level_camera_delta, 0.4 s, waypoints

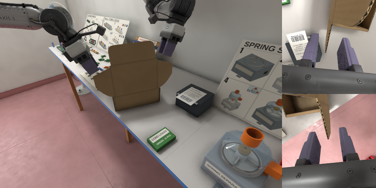R -189 219 492, 38 92 5, 30 -6 -95, 36. L 89 205 585, -34 92 -22, -29 12 95, 36. Base. Camera 446, -3 58 82, 100 5 0

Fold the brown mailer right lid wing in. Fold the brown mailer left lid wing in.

R499500500500500500500 L526514501506500500500 B500500500
